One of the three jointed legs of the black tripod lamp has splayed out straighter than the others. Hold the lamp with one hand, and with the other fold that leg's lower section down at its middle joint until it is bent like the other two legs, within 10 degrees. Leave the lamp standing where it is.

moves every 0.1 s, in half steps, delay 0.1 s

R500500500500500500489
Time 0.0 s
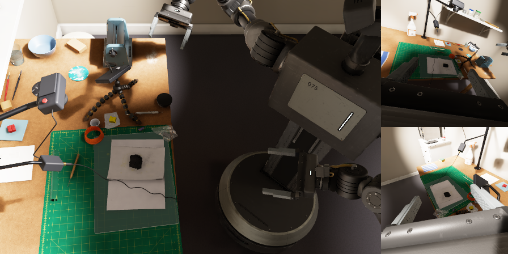C556 R497726489470533411405488528110e568740564 L570720364407527524521488597110e667725299

R491500499504498499500
R478500499508492499478
R455502500516486498500
R436504500525480497467e426386506
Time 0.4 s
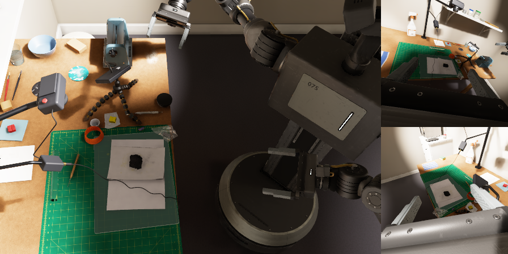C556 R494726490473536411404488524110e566737564 L571720364407527524521488597110e667725299

R423506501531476497500e407364496
R419508500533474496460e394366473
R421508500531474497468
R419510500531474497500
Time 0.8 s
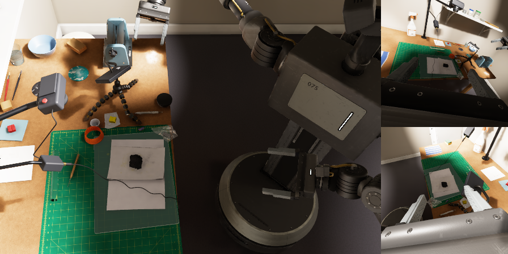C556 R480727490488554417401487505077e549714563 L570720364407527524521488597110e667725299

R432512500526478497486
R450510497518484497500
R466508500515490499500
R471506502513490500500
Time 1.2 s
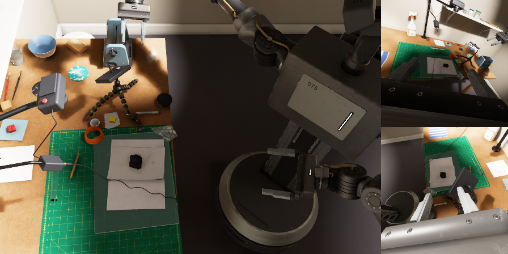C556 R467730489501566425401489489056e529697550 L570720363407527524521488597110e667725299

R471504502513490500500
R470506498513490500489e469438450
R468510499513492500500e469438445
R468510501513492500500e469438439
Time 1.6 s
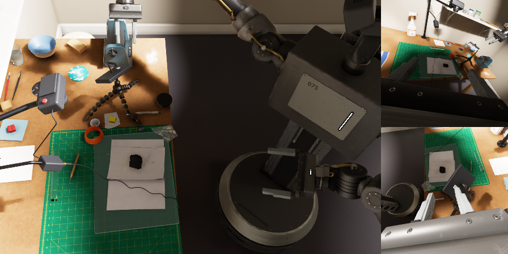C556 R461731490507573432402491481045e520683538 L570720364407527524521488597110e667725299

R467510502513490500500e466444432
R468510501513490500500e465452430
R464514501515488499489e463460422
R453520500518486497500e455470408
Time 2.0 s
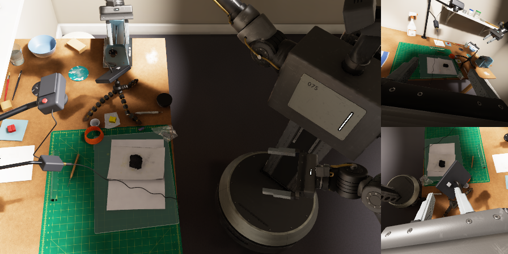C556 R455733490511578438404493474038e515675527 L570720364407527524521488597110e667725299

R447524501523482498500e449484397
R442528500523482498500e446508401
R442532498523480500500e449528410
R451532499521482499500e458538432
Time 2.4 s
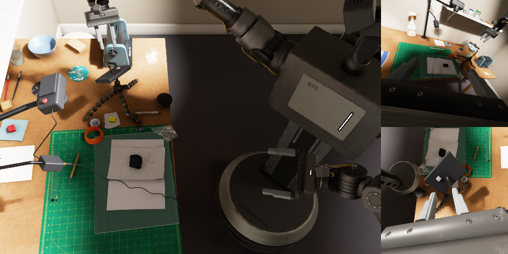C556 R443738489521587454408501460034e503673503 L570720363407527524521488597110e667725299

R464528501517486500500e471536455
R479518501511494500500e483524478
hold
R499500503
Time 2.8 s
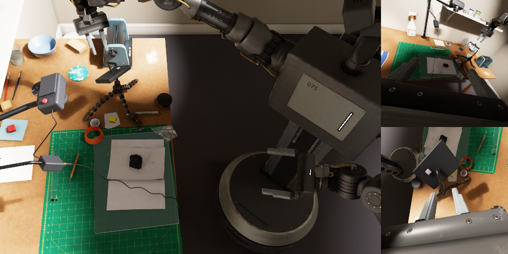C556 R438742489524590463411505454034e499678497 L570720364407527524521488597110e667725299

hold
hold
hold
R509514490
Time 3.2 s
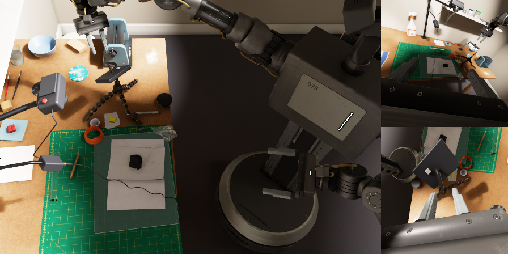C556 R438742489524590463411505454034e499678497 L570720364407527524521488597110e667725299

R521530482
R525546476
R523554475
R515552477
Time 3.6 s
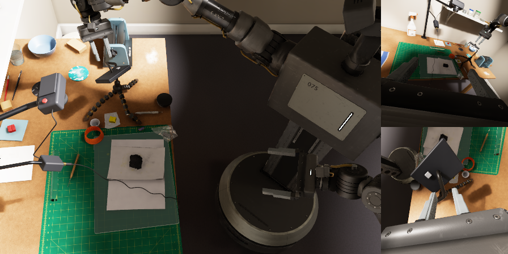C556 R442749486524590463411505454034e500676499 L571720364407527524521488597110e667725299

R511540483
R505522492
hold
hold
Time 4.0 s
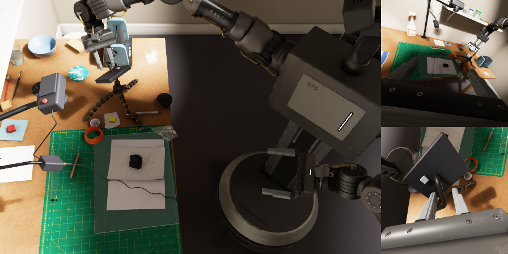C556 R444756483524590463411505454034e500677501 L570720364407527524521488597110e667725299

R500498500500498500466
hold
hold
hold
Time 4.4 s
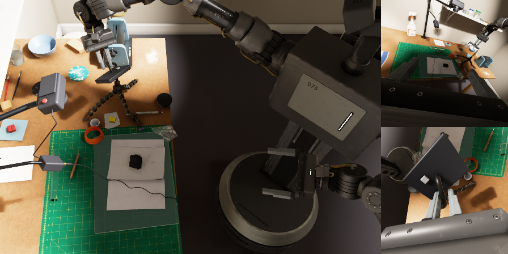C556 R444756483524590463412505454011e500677501 L570720364407527524521488597110e667725299

hold
hold
R502496499 L500502500500500500493
R503486497 L493510509499500498500
R504472492 L484520519500502494486
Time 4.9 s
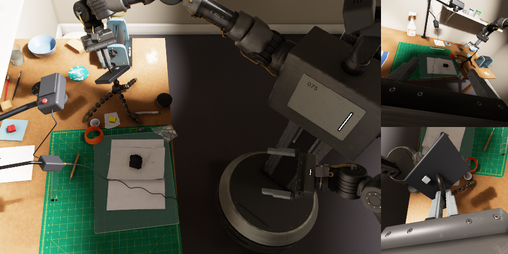C556 R444756483524590463412505454009e500677501 L570720364407527524521488597108e667725299

R506456481503502501500 L471534532500502489500
R512446470504504500500 L461546540501504487493
R520446450504518499500 L457554546501504487500
R526454437504532499500 L457556546501504485493
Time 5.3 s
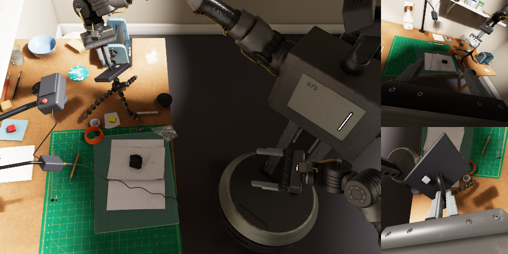C556 R445748479523591465410505456009e503671499 L564728370410534526522486596089e658726302

R530464425504540499500 L455556546499504485500
R532474424506540498500e521484533 L455556546499504485493
R530482425503540497500e514498531 L457558544499502485500
R530486425503540497500e509504529 L457560544501502485493
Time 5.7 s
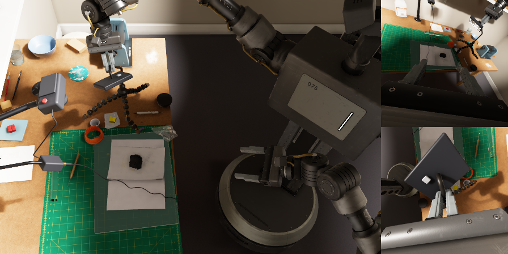C556 R451742464514592464402507481009e508665504 L555739379414543528523484596075e644730308

R530490425503540497500e508504522 L458560543501504485500
R530490427503540497500 L458558543501504485493
R530492427503540497500 L460558541500504487500
R531494429503542497500 L460560542500504487493
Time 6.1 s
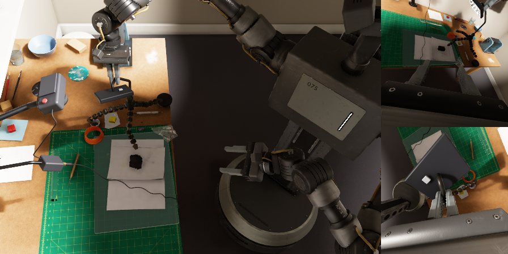C556 R456740450505593464401509510009e509665508 L546751388420551530524481595061e633735315

R532496431502542495500 L460562541501504485500
R533496432502542495500 L460564541501504485493
R531496435502540495500 L461562538501502485500
R533496434502540495500 L463562537499502485493
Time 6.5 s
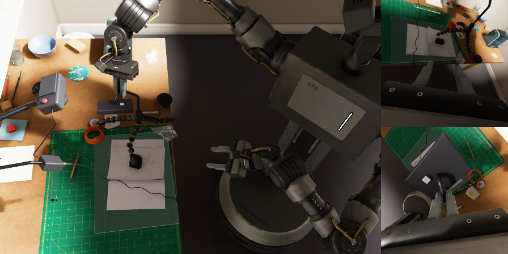C556 R462740436497594466408511538009e509665507 L537764396426559533524478594047e625740324

R534496436502540495500 L465562537499504485500
R535498438502540495500 L465564537501504487500
R533498445502538495500 L466562534501504487500
R529498453502532495500 L470554528500502489500
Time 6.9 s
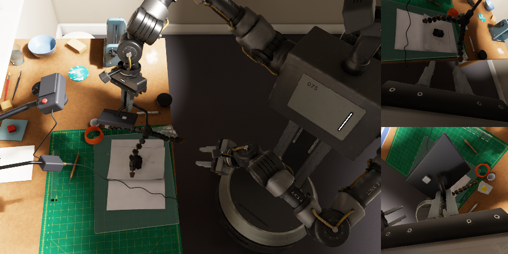C556 R469740424491595469422513562009e508662499 L529776403433566535524475594040e617744333

R525496463500526496500 L477544524499502492500
R518496474501518497500 L485530516500500494500
R510496486499510498500 L492516507500500496500
hold
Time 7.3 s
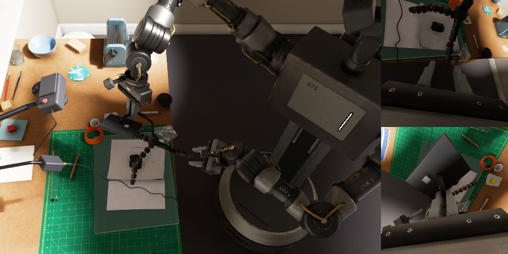C556 R473740417489595472434514574009e508659492 L525785407438570535524474594040e612746341

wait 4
R503496501 L503498501
hold
R503496501
hold
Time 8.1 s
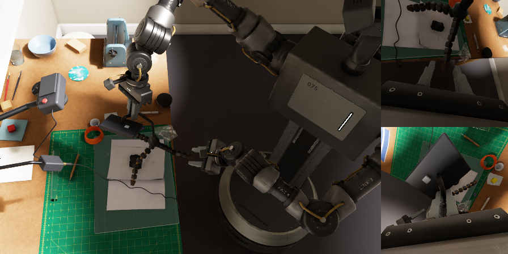C556 R473740417489595472435514574009e507660492 L525785407438570535524474594040e612746340

R502496499
hold
L485512510
L453536528503500501500
L436550539505500502500
L441546537
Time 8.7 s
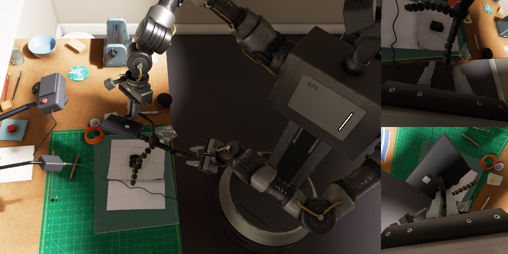C556 R473740417489595472435514574009e508659492 L521787409438570536524473593040e611747344

L462530523
L485512510
hold
L502498499
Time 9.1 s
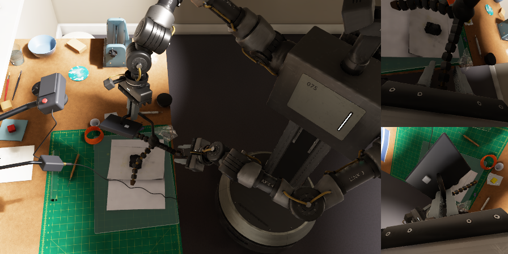C556 R473740417489595472435514574009e508660492 L512794415438569537524472593040e607749352

L500500500501500502460
L500500500
L500498500500500500500
L502498499
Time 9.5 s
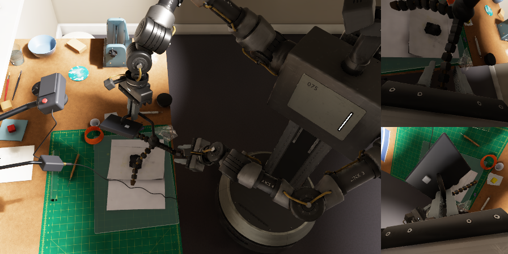C556 R473740417489595472435514574009e508660492 L512794415437568537524472593036e607749352

hold
hold
L500500500502500506500
L498502501503500514500
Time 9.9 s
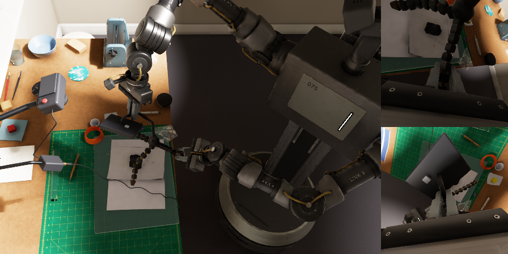C556 R473740417489595472435514574009e508660492 L512794415437568537524472593020e607749352

L498502501505500524500
L497504503506498532500
L496504501508498538500
L495504504509498541500
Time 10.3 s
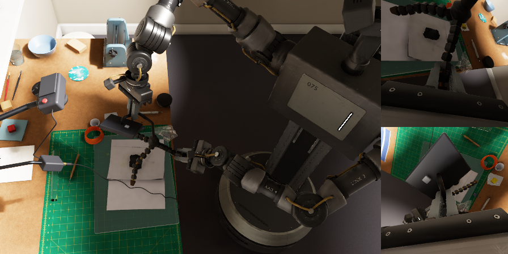C556 R473740417489595472434514574009e507660492 L512795415429558539527472592020e612756349

L494502502509498541500
L494502502509498541500
L494500502508498540500
L494500502506498540500
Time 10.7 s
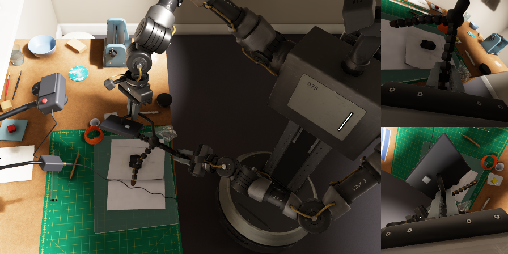C556 R473740417489595472434514574009e507660492 L510796415415532542535475590020e622770350

L493500503507498542500
L493500503507498542500
L494498502508498538500
L496496501505496530500
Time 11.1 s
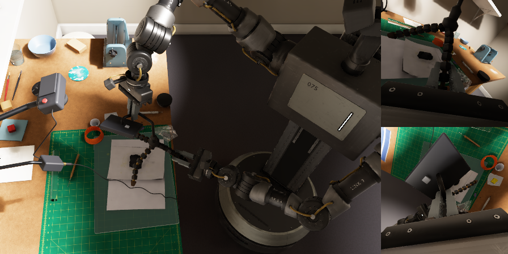C556 R473740417489595471434514574009e507660492 L509797416410510542540479589020e625776355

L498498501503496520500
R503498501502502499500
L500498500500498504500
hold
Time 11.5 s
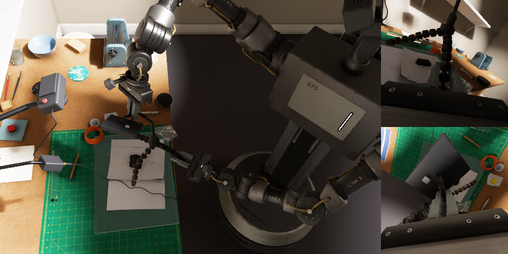C556 R473740417489595472434514574009e508659492 L508797416409496541541482589020e626780361

hold
L502498499499498503516
hold
hold
hold
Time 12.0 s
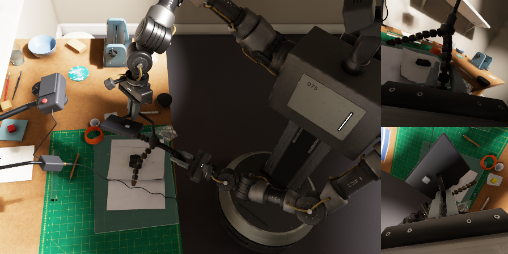C556 R473740417489595472435514574009e508660492 L508796416409496541541482589031e626780361

L504500499498500501500
L517500494497500497500
R500496500 L534498483495500491500
R496496506498496501500 L556486473493500486500
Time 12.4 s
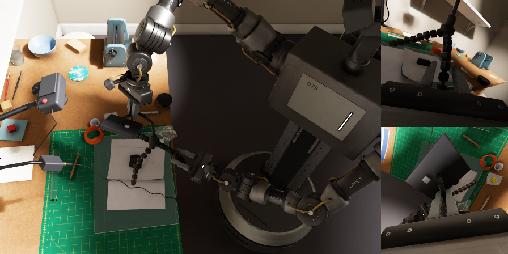C556 R473740417489595473435514574009e508659492 L510797415409497541541483590036e627780360

R492496512498490501500 L572472465491500482540
R483496523498482501500 L579458464490500480540
R478494532497474499500 L572450469490500480540
R470496545497468499500 L553450476493500481540
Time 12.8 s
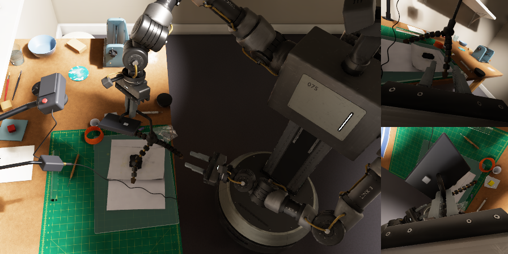C556 R471740420491595471428514568009e507660494 L524791409409511540538483591044e635777344

R466496551498462501500 L535462485495502487540
R463496556498460501500 L519478493497502493540
R463494556498458501500 L507492497499500496530
R465494556500458500500 L502496499500500500500
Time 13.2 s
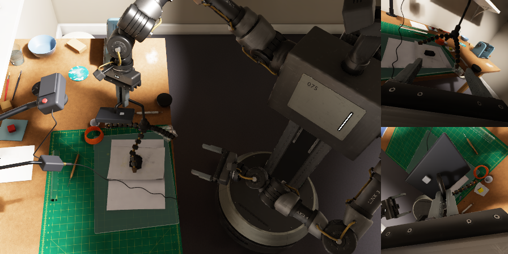C556 R464740430500595469413515547009e508662498 L530785406411520540537483591102e639771334

R467494555500458500500 L500498500
R470496556500460500500
R470496558497460499500
R472496562497458499500
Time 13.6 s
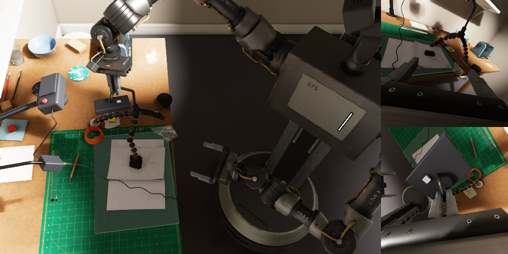C556 R457739441509595470403515521009e508661497 L530784406411519540537483591110e638771333

R474498561498458501500
R476500562500458500500
R477500564500458500500
R477502564500460500500
